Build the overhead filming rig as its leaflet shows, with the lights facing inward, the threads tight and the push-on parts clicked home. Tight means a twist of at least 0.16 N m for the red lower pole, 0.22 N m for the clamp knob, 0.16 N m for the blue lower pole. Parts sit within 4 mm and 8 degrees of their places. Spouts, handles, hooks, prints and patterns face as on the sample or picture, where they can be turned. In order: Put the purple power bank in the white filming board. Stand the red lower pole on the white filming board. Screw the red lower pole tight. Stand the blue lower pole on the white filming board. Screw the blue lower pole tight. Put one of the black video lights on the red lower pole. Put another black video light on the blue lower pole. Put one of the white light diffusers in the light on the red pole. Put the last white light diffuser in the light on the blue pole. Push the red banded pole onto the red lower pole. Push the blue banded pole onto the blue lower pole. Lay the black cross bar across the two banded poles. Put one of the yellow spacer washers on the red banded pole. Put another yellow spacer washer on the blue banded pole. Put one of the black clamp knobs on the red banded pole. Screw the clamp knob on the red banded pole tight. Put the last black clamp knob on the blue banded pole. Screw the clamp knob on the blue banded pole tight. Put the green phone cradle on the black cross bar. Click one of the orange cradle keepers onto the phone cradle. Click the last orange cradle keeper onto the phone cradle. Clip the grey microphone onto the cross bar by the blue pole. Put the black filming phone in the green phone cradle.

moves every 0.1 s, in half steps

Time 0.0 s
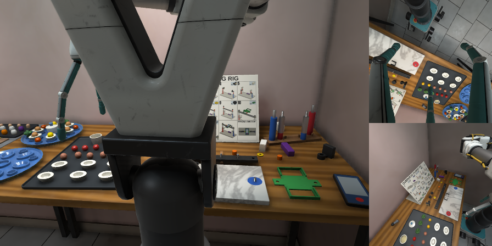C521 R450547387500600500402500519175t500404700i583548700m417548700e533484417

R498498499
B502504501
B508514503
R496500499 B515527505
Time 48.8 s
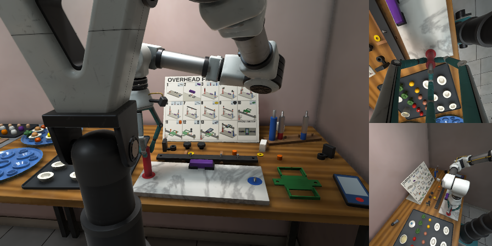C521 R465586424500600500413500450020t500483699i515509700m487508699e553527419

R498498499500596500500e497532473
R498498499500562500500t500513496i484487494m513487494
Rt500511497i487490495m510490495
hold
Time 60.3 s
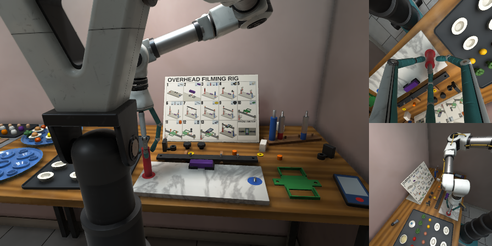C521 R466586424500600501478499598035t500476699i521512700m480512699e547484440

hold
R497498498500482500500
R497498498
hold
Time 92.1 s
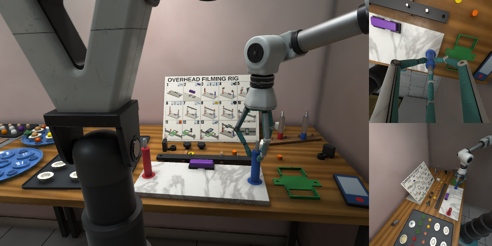C521 R550586410499600500586501449020t500484699i514508699m486510699e605481349

R496498499500638500500t500513496i483492494m515485493
R496498499498638499500
R496498499498638499500
R496498499500638500500
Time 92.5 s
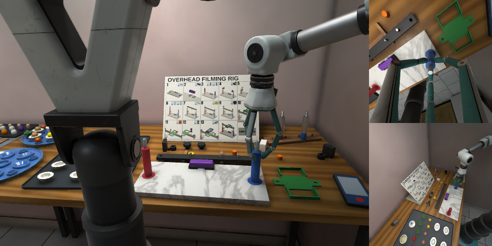C521 R550586410500600500522500402020t500484699i514508699m485510699e605481349

R496498499500640500500
R496498499500640500500
R496498499500638500500
R494498501500638500500
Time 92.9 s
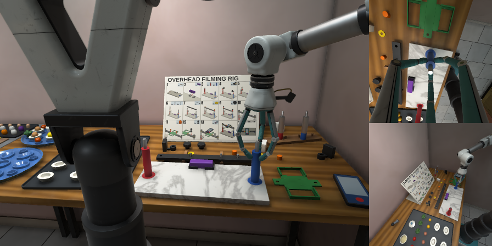C521 R550586410500600500444500417020t500484699i514508699m485509699e605481348

R494498501500638500500
R494498501500638500500
R494498501500638500500
R494498501500638500500m514485493
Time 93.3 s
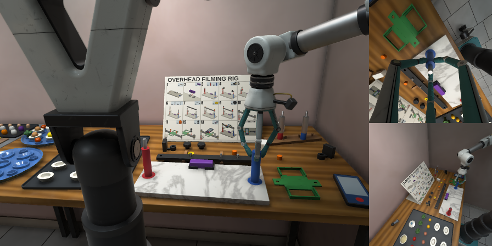C521 R550586410500600500401500484020t500483699i514508699m485509699e605481348

R494498501500636500500
R496498502500620500500
R497498500500598500500
R497498500500564500500
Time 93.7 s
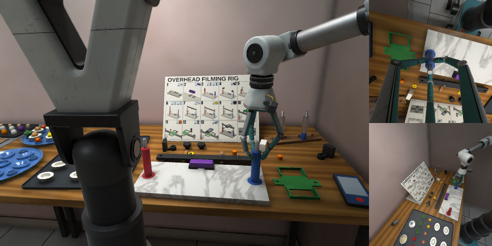C521 R549586410500600500413500549020t500483699i513508699m485508699e605482349

hold
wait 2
Ri485491494m516487493
hold
R497498500500496500500t500507498i492495497m508494497
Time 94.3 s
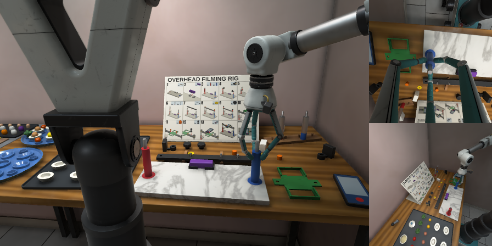C521 R549586410500600500417500556020t500483699i513508699m485508699e605482348

R497498500500492500500t500501500i499500500m500499500
R497498500500472500500t500499500i501501500m499500500
R497498500501446498500t500499500i501501500m499501500
R498498499501416498500t500498500i501501500m498501500
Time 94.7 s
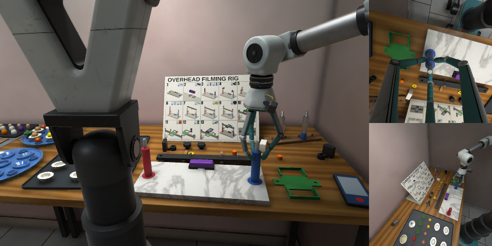C521 R549586410500600500408500538025t500480700i515510699m483508699e605482349

R498498499500392500500t500498500i502501500m497502500
R497498498500378500500t500496500i505502500m497502500
R497498498500372500500t500497500i505501500m498502500
R497498498500370500500
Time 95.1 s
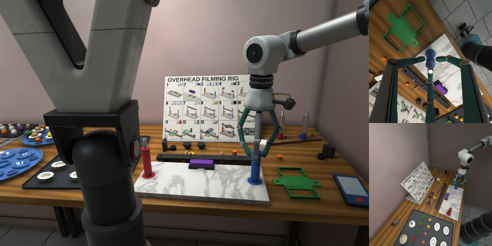C521 R549586410500600500405500469034t500476700i520512699m480511699e605482349

R497498498500368500500m499501500
R498498499500368500500
R498498499500368500500
R498498499500368500500
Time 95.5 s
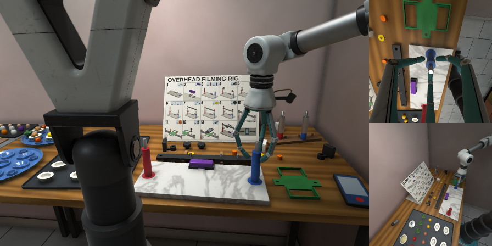C521 R549586410500600500454499411035t500476700i521512699m479511699e605482349

R497498498501368498500
R496498499503368500500
R496498499502368501500
R497498498500368500500
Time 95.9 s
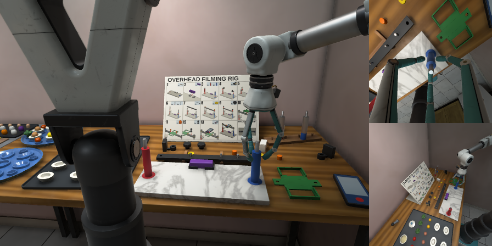C521 R549586410500600500529500404035t500476700i521512699m479511699e605482348

R497498498500368500500
R497498498500366500500
R498498499500366500500
R498498499500368500500
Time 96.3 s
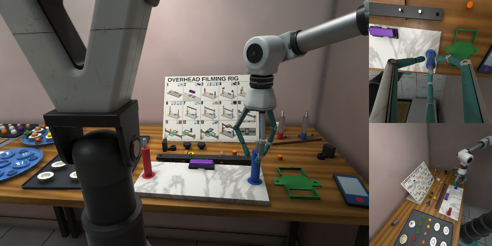C521 R549586410500600500588500453035t500476700i521512699m479511699e605482349

R498498499500368500500
R496496499500368500500
R496496499500368500500
R496498499502368501500
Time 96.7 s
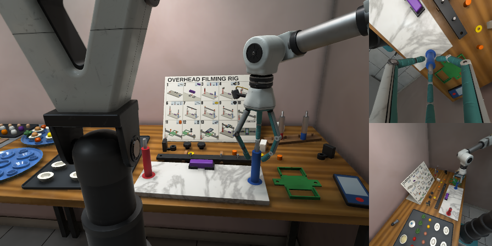C521 R549586410500600500598500519035t500476700i521512699m479511699e605482349

R498498499502368501500
R498498499500368500500
R497498498501368498500
R496498499501368498500
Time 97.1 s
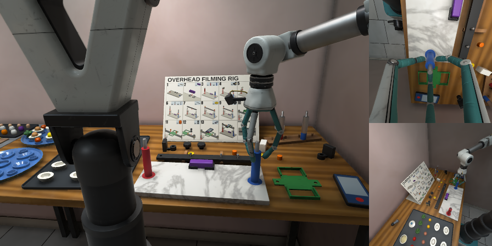C521 R549586410500600500549500587035t500476700i521512699m479511699e605482349

R497498498500368500500
R498498499500378500500
R498498499500394500500
R498498499500422500500
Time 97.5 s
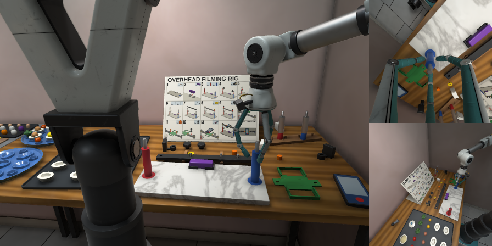C521 R549586410500600500482500598035t500476700i521512699m479511699e605482348

R497498498500456500500
hold
hold
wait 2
Rt500505500i496498500m505498500
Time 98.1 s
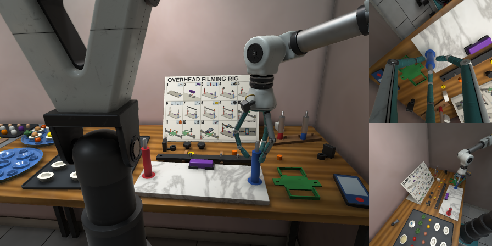C521 R549586410500600500470500595035t500476700i521512699m479511699e605482348

R497498500500504500500
R497498500500506500500t500505500i496498500m504498500
R497496500500512500500t500505500i496497500m504497500
R497496498501522498500t500501500i496497500m504497500
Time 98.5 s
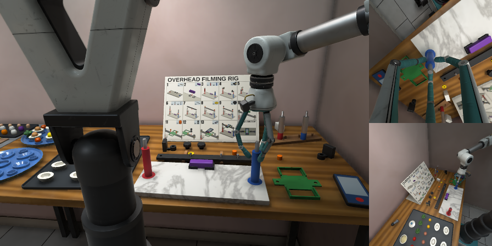C521 R549586410499600500473500596024t500481700i516509699m484509700e605482348

R497498498501538498500i496497500m501500500
R497498498500562500500t500506498i495498498m505497498
R497498498500586500500t500512496i489495495m511492495
R498498499500608500500t500512496i488495495m512490495
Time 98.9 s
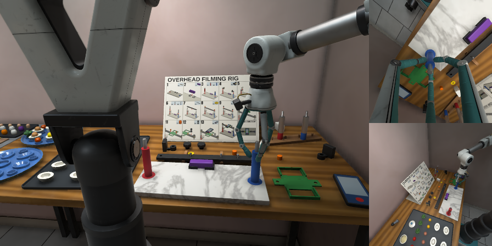C521 R549586410500600500504500600021t500482699i515507699m486510700e605482348

R498498499500624500500i488495496
R496498499500634500500
R496498499500638500500i488496496
R497498498500638500500t500510497m511490495
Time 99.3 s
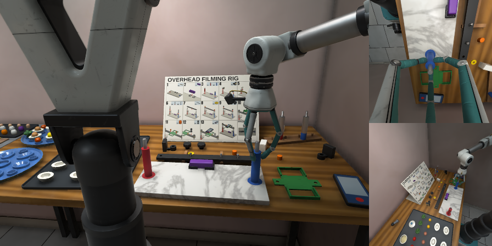C521 R549586410500600500572500570021t500483699i514508699m485510699e605482348

R497496498500638500500i487495496m512489495
R497496498500638500500
R497498498500638500500
R497498498500638500500t500511497i486494495m513488494
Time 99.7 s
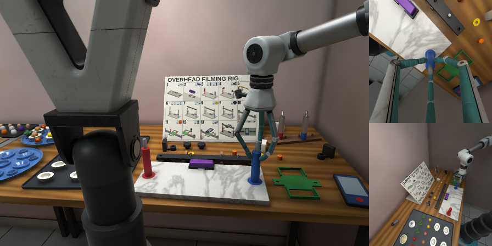C521 R550586410500600500600500496021t500483699i514508699m485510699e605482348

R496498499500638500500
R496496499500638500500t500512496i484493494m515486493
R496496499500638500500t500514496i482492494m517485493
R496496499500638500500t500513496i482492493
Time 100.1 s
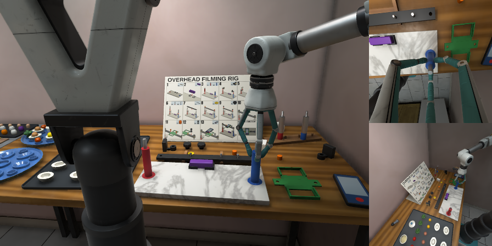C521 R550586410500600500566500425020t500484699i514508699m485510699e605482348

R496498499500638500500m516486493
R494498498500638500500
R494496498500638500500
R496496499500638500500m517485492
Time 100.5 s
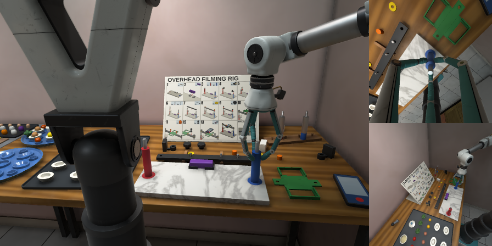C521 R550586410500600500491500400020t500484699i514508699m486510699e605482348

R494496501500638500500
R494496501500640500500
R494498501500640500500
R494498501500638500500
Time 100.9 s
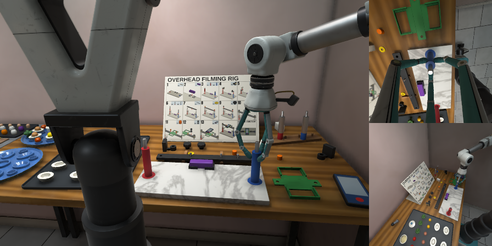C521 R550586410500600500421499438020t500484699i514508699m486509699e605482348

R494496501500638500500
R494496501501638498500i481493493m516485493
R496496502501636498500
R496496502500620500500
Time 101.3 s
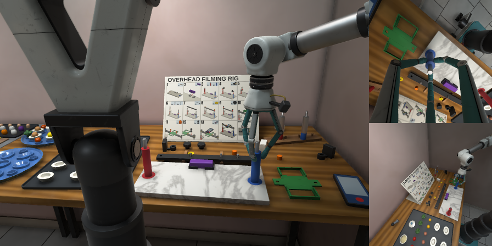C521 R549586409500600500401500514020t500483699i514508699m485509699e605483348

R496496502500598500500
R497496500500562500500
R497496500500532500500
hold
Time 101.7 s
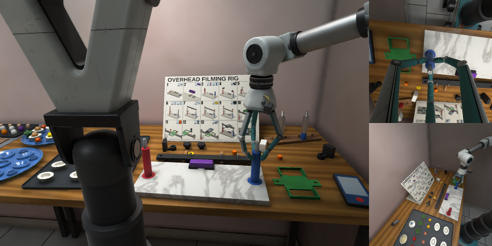C521 R549586409500600500417500555020t500483699i513508699m485508699e605483348

hold
hold
R497496500501494498500t500510497i487495496m513490495
R497498500501484498500t500504499i495498499m504496499
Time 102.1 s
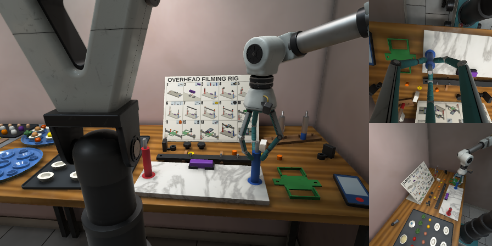C521 R549586410500600500417500556020t500483699i513508699m485508699e605483348

R497498500500458500500t500499500i501500500m499500500
R497498500500432500500t500499500i501501500m499501500
R499498502500402500500t500499500i502501500m499501500
R497498500500384500500t500498500m498502500
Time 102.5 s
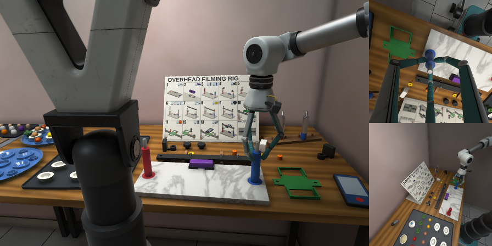C521 R549586410500600500403500525025t500480700i515510700m483509700e605483348

R497498498500372500500t500496500i504502500m496503500
R497498498500370500500i505502500
R497498498500368500500
R498498499500368500500
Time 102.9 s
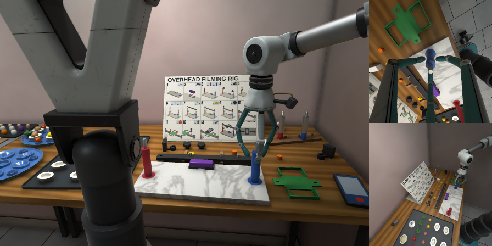C521 R549586410500600500412500452034t500477700i521512700m480512700e605483348

R498498499500368500500
R498498499502368501500
R497498498502368501500
R497496498501368498500
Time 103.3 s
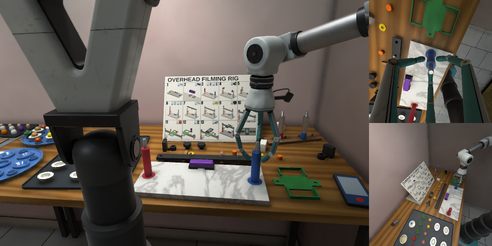C521 R549586410499600500471500404035t500476700i521512700m479512700e605483348

R497496498501368498500
R496498499500368500500
R497498500500368500500
R497498500500368500500
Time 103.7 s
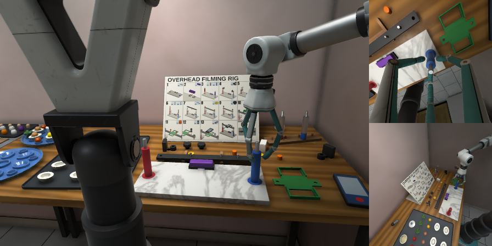C521 R549586410500600500547500412035t500476700i521512700m479512700e605483348

R498498499500368500500
R497498498500368500500
R497498498500368500500
R497498498500368500500
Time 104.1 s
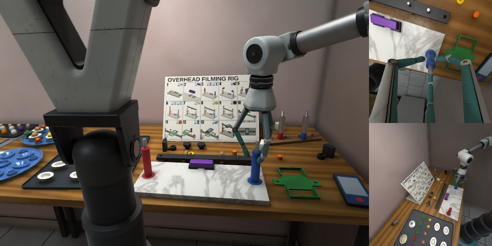C521 R549586410500600500592500461035t500476700i521512700m479512700e605483348

R497498498500366500500
R497498498500366500500
R497498498500368500500
R498498499500368500500
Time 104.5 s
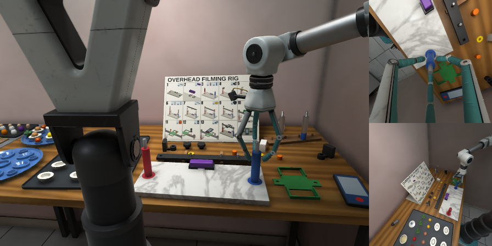C521 R549586410500600500589500546035t500476700i521512700m479512700e605483348

R497498500500368500500
R497498500500368500500
R496498499500368500500
R497498498500370500500
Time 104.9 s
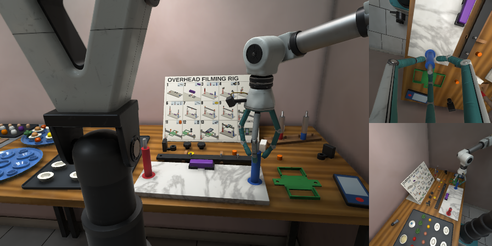C521 R549586410500600500531500595035t500476700i521512700m479512700e605483348

R497498498500384500500
R498496499500406500500
R498496499500440500500
hold
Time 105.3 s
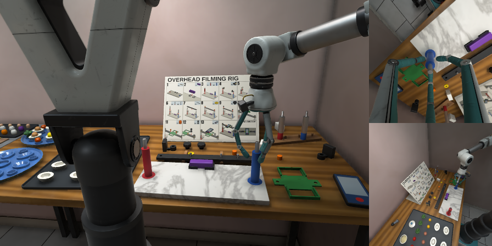C521 R549586410500600500474500596035t500476700i521512700m479512700e605482348

hold
R496498499
hold
hold
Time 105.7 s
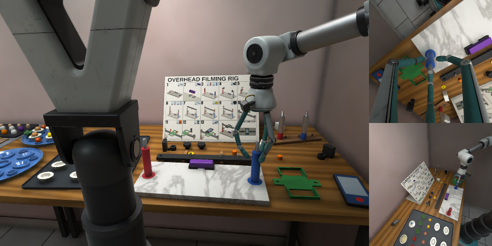C521 R549586410500600500469500595035t500476700i521512700m479512700e605483348

R497498498500502500500t500505500i495497500m505497500
R498498499500504500500
R498498499500508500500t500505500i496497500m505497500
R498498499500512500500t500505500i495497500m505497500
